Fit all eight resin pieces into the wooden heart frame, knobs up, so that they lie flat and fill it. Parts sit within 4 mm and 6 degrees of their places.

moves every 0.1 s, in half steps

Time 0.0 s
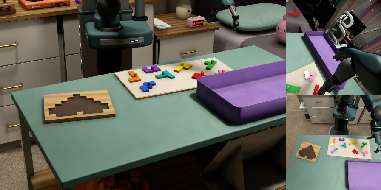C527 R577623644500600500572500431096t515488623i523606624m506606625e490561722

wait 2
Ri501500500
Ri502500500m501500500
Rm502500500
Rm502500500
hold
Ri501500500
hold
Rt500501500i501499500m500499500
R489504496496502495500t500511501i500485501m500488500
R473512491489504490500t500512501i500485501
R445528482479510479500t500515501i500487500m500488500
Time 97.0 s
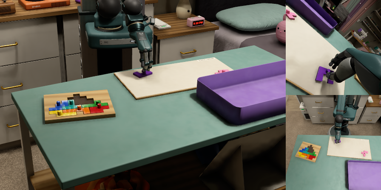C527 R505668640500600500533500406020t515529624i524565626m507565625e470555727

R498518501t501504499i499497499m499498499
R498512501500500500500t500504500i500494500m500495500
Rt500504500i500494500m500495500
R500502500
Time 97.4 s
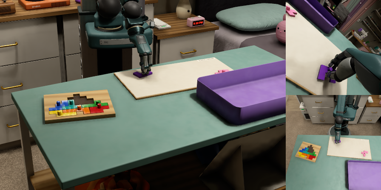C527 R504670640500600500533500406012t515533624i524560626m507561625e471556725

Rt500503500i500494500m500495500
Rt500503500i500494500m500495500
Rt500504500i500494499m500495500
Rt500499500i500499499m500495500
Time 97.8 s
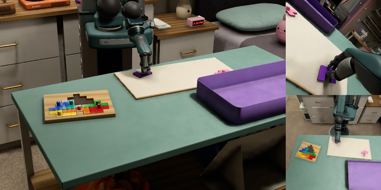C527 R504670640500600500533500406006t515534625i524555626m507556626e471556725

Rt500502499i499497499m500499499
Rt501507498i499496499m499498498
hold
R500498500
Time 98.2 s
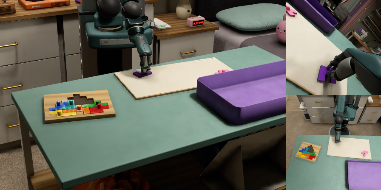C527 R504670640500600500533500406005t515534624i524554626m506555625e471556725

R500486500
R496472497
R489456487500504500500i498495498
R479450475500508500500
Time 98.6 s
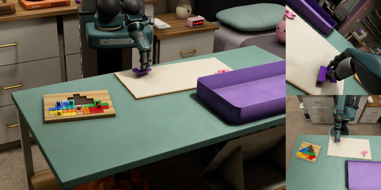C527 R504665639500600500532500405004t515535624i525554626m506554625e469555728

R458462449500514500500
R435482425500520500500t501506498
R419496406500524500500t501507498
R410498397499526498500
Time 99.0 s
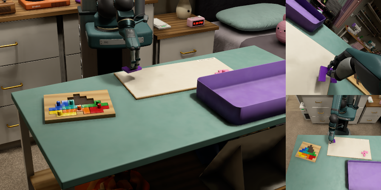C527 R494660627501600500521500402004t514535624i524554626m506554625e468556722

R404498393499526498500t501508498m500498499
R401500392499524498500
R400502390499522498500
R403502391499520498500
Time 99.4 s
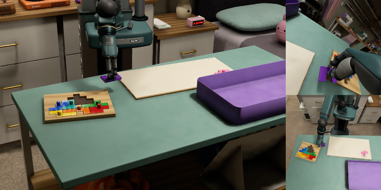C527 R473660601502600501501501400004t514536624i524554626m506555625e464563706

R405502395497518499500
R412506405497516499500
R430520425497512499500
R452532447497508499500
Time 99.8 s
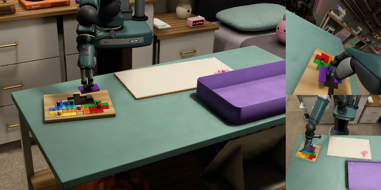C527 R456662581503600500490501401004t514536624i524554626m506555625e459574691

R474532473
R489524490498502501500
hold
hold
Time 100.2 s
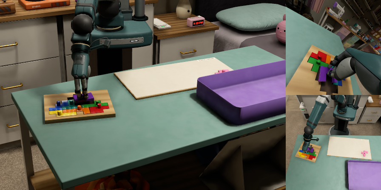C527 R453667578503600500488500401004t514536624i524554626m506555625e457578687

hold
R496500500497514490500
R493502499498528481500
R496504500498522486500
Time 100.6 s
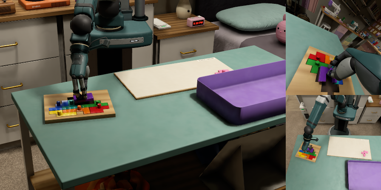C527 R452667577508600498481500402004t514536624i524554626m506555625e457578688

R500506500
R500508500
R500508500
R500510500
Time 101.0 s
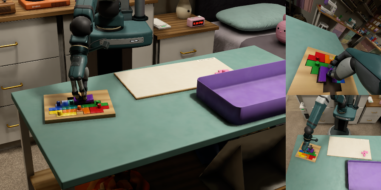C527 R452668577512599497474500403004t514536624i524554626m506555625e457578687

R501508502500500500500
R500508500
R500508500
R502510499
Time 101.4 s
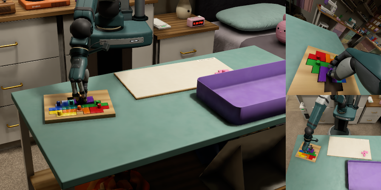C527 R452670577512599497474500403004t514536624i524554626m506555625e457579687

R503508501
R500504500
R500502500
hold
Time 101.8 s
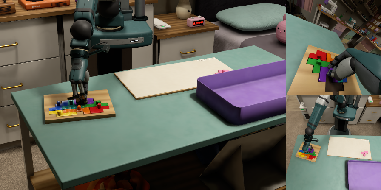C527 R453671577512599497475500403004t514536624i524554626m506555625e457579686

hold
R502500499t502506499m500499500
R504500498t501502500i500499500
Rt500499500i500501500m500501500
R502498499t500497500i500503500m500503500
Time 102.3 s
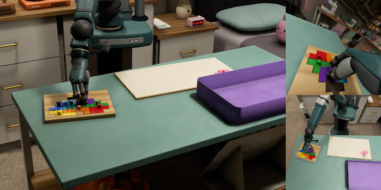C527 R453671577512599497475500403005t514535625i524555626m506555625e457579686

R503488501t500495500i500505500m500506500
R506472504500498500500t501492499i501511500m500509500
R524458513495494503500t501496500i500509500
R548456526488490503500t501499500i499505500
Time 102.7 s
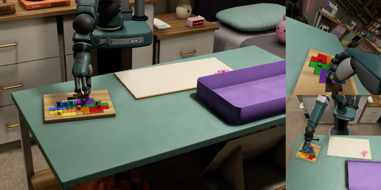C527 R456665579512599494478497403021t515528624i524565626m506564625e458576689

R582468545479484503500
R607486557473478504500
R623498565469474504500m501500501
R631502568470474501500
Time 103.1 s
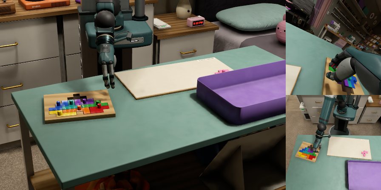C527 R479662591511596476494476403020t515529624i523565626m506565625e465567701

R632502567476472501500i500500499
R631502565483470502500
R633500564490470503500
R635500564497470504500
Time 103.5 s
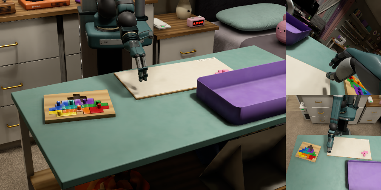C527 R502662603515593467512465407020t515529624i523565625m507565626e472562709

R635500564500468504500
R635502564500468504500
R637500563500468504500
R637500563502468504500
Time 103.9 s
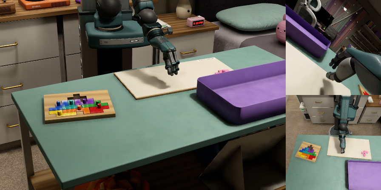C527 R533662618519594471537466414020t515529624i523565625m507565626e479561713

R637500563508468507500
R637498563512468512500
R638498560519468517500
R640498559524470522500
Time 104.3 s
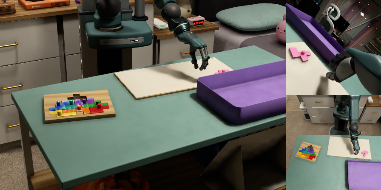C527 R557662630516597482557476421020t515529624i523565625m507565626e488563715

R632498558525472524500
R617498554521474521500
R589498541514482515500
R557500526509488509500
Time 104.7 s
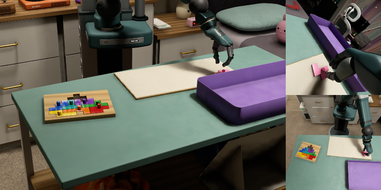C527 R580662641502600498572497431020t515529624i523565625m507565626e499568714

R527500514504494505500
hold
hold
R503500501
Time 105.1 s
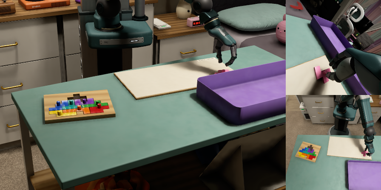C527 R583662643500600500574500433020t515529624i523565625m507565626e501570713

R502502499
R500516500
R499532498
R499536498
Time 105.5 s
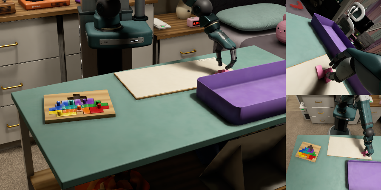C527 R583665643500600500574500432020t515529624i523565625m507565626e502571713

R499530498t500503500i500497501m500497500
R500522500t500504499i500499500m499497499
R500514500t500505500i500497500m500495500
Rt500504500i500494500m500494500
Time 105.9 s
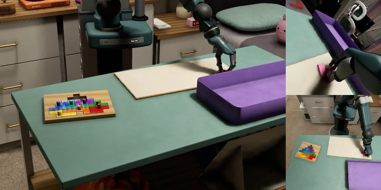C527 R583670643500600500574500432014t515533624i523563625m506562625e504573711

Ri500496500
R500500500t500504500i500495500m500494500
Rt500504500i500494500m500494500
Rt500499500m500499499
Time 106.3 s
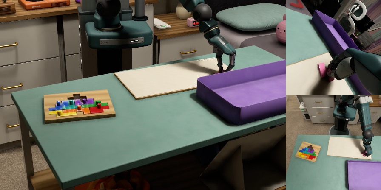C527 R583670643500600500574500432006t515535625i524556626m507556627e504573711

Ri500494500
Rt500505498i500498499m499496498
Rt500511497i499498498m499494498
Rt500509498i499500499m500495499
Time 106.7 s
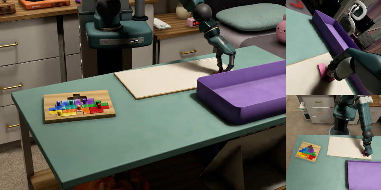C527 R583670643500600500574500432004t515535624i524555625m506555625e504573711

R500498500i499499499
R500486500i500497499
R497472499502502499500
R487454495504508498500
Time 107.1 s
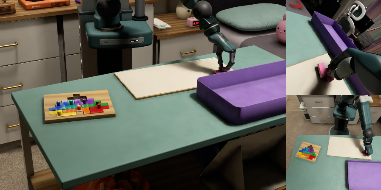C527 R583666643500600501573500431004t515536625i524555625m507555626e503572712

R471444490509518496500
R442452481520538490500m499495498
R412470474527558487500i499497499
R393488467532570484500t501508498
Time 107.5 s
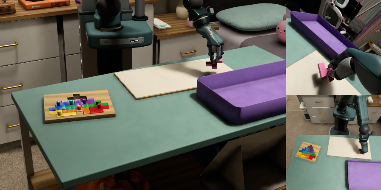C527 R572658640508599512553506415004t515536625i524555625m507555626e495566714

R389504467532574483500
R409522473524560486500t501509497m500495498
R435534480516542492500t500509497i499496499
R463532489509522496500
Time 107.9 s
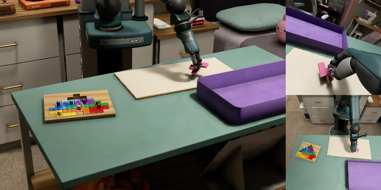C527 R554663635527594523512521403004t516536624i524555626m507555626e488564713

R484522494t500506498i499497499m500496498
R494510496
hold
hold
R500500500
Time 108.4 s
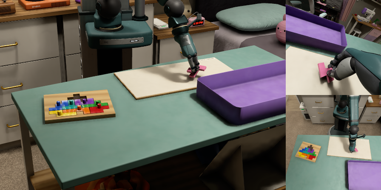C527 R552665634527593523510521403004t516536624i524555626m507555626e488565712

hold
R502508499499494503500
R501514497498490505500
R499514498
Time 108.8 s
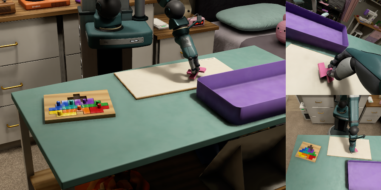C527 R553666634525594523514520403004t516536624i524555626m507555626e489565711

R500512500
R504512503500498500500
R507512505t500505499i499498499m499497499
R508512507500498500500t500502500i500499500m500499500
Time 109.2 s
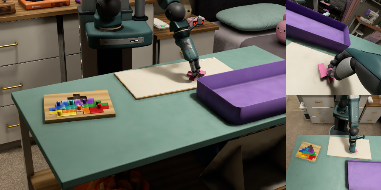C527 R553669634524594523515520403005t516535625i524555625m507555626e490566710

R506512508500498500500t500499500i500501500m500501500
R504510505500498500500t500498499i500504500m501504500
R504502503t500497499i500506500m500506500
R503494501t500494499i500509500m500512500
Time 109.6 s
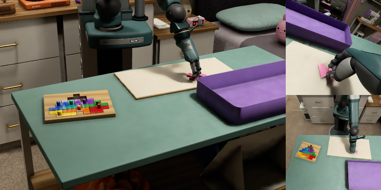C527 R554670635523594523516520403012t516531624i524559626m507558625e490567710

R503484501t499495500m500512501
R500474500496494502500t499498500i500504500m500507500
R501470502493486503500t499501500i500501500m500501500
R504476503484472508500m500498500
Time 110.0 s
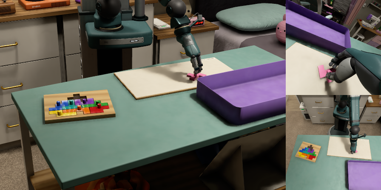C527 R554665635520596521523516404022t515529624i524565626m507567625e489565712

R506486504476456514500t500501500
R506492504471448518500m500498500
R505492506471450518500
R503494507477462513500
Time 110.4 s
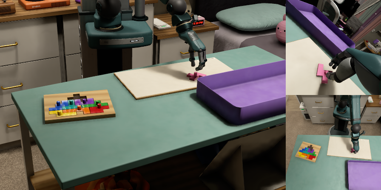C527 R555663636503600505555503416020t515529624i524565626m507564625e489564714

R502498504485476510500
R503500501494488505500
hold
hold
hold
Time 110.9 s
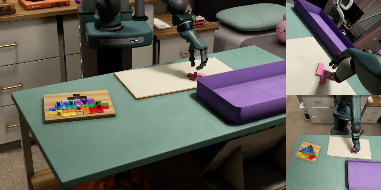C527 R555663636500600500561501421020t515529624i524565626m507564625e489563715

R498514501
R496528502499500498500
R496532502
R498526501t500501500i500499500
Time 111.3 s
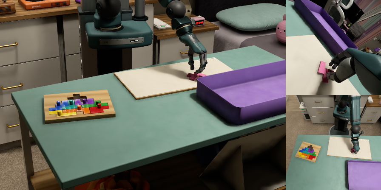C527 R554668636500600500561500421020t515529624i524565626m507564625e490564714

R498518501500500500500t500504499i500497499m500498499
R499512498t500504500i500495500m500495500
R499506498t500504500i500495500
R500502500i500496500m500496500
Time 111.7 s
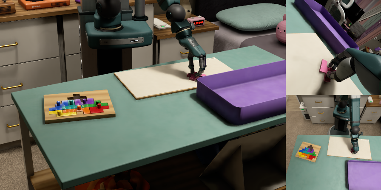C527 R554670636500600500561500421013t515533624i524560625m507561625e490565713

Rt500503500i500495500m500495500
Rt500503500i500495500m500495500
Rt500504500i500495500m500495500
Rt500499500i500496500m499500500
